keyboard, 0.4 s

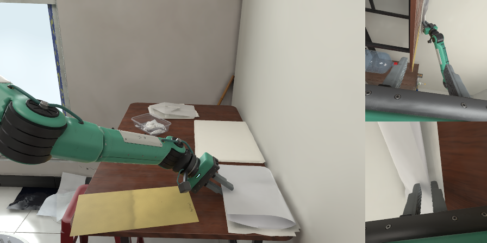R 147 510 700, 82 57 0, -57 82 2, 18. L -502 496 1038, 88 0 -48, -1 -100 -1, 65. Camera 543, 1 39 92, 100 -3 0

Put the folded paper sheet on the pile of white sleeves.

R> a41 r21 k3 q2 j2 z14
